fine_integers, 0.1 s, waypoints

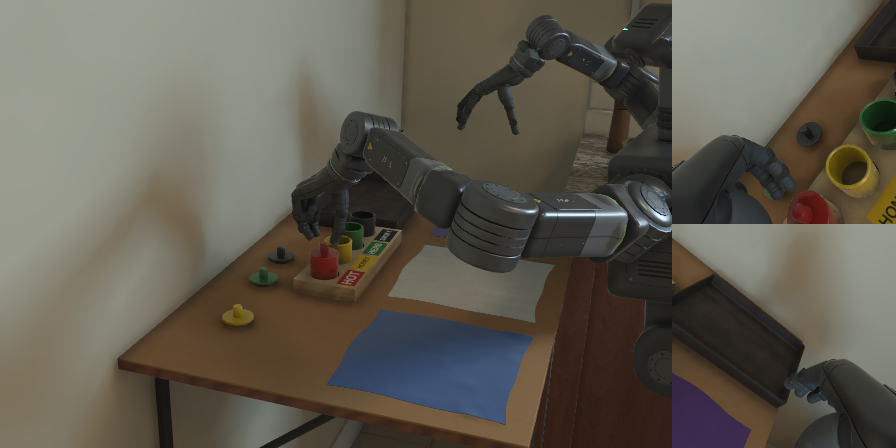R 454 -195 1084, 0 0 -100, 97 22 0, 96, tips 15 -12 123, 21 106 124, 4 106 125, -13 107 122, -28 104 102. L 514 359 1002, 0 0 -100, -99 12 0, 32, tips 15 -23 124, 23 -70 125, 6 -70 125, -10 -40 66, -22 -40 59. Base. Camera -210 1457 1531, 50 -79 -36, -84 -54 1
45399,-19494,108355,-19581,-24553,-8,9600,1494,-1202,12307,2112,10563,12425,394,10632,12533,-1255,10667,12163,-2816,10435,10224,51412,35900,100237,20818,-23515,-4,3209,1489,-2304,12419,2335,-6987,12504,616,-7038,12498,-977,-4000,6599,-2182,-3956,5925,0,0,0

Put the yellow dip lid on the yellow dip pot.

45365,-19505,108354,-19710,-24468,-10,9600,1492,-1200,12307,2113,10562,12425,393,10631,12533,-1256,10666,12164,-2816,10434,10224,52311,40046,102237,20856,-23467,-29,3258,1474,-2322,12418,2339,-6993,12502,613,-7054,12501,-979,-3991,6597,-2169,-3958,5932,0,0,0
